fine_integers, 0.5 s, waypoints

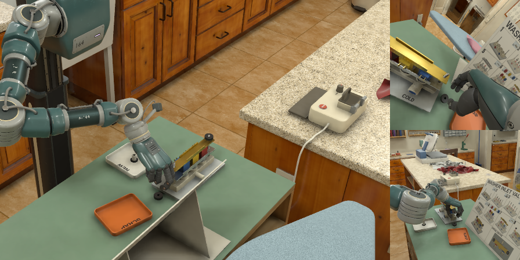R 524 -149 917, 1 0 -100, 100 -6 1, 24, tips 16 30 123, 24 69 125, 7 68 124, -10 41 65, -21 39 58. Base. Camera 1312 -1154 2045, -45 67 -59, 81 59 5
52369,-14876,91694,22827,21503,36,2406,1581,2959,12308,2352,6889,12508,652,6840,12437,-1023,4065,6456,-2124,3939,5821,0,0,0

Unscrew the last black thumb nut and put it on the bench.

52728,-10027,101219,24444,19127,230,3084,1481,2359,12408,2354,6945,12506,646,6957,12490,-1024,4052,6598,-2072,3868,5990,-2,-3,0
